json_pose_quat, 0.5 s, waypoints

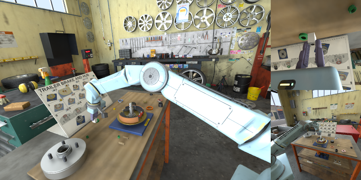R 771 233 74, 28 13 -95, -44 90 0, 16. Base. Camera 137 382 451, 76 -55 -36, -61 -79 -8
{"arm": {"position": [0.771, 0.233, 0.074], "rotation": [0.154, -0.226, 0.961, 0.034], "gripper": 0.016}, "base": [0.000, 0.000, 0.000]}

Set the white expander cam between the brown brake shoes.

{"arm": {"position": [0.719, 0.104, 0.130], "rotation": [0.157, -0.235, 0.958, 0.044], "gripper": 0.007}}
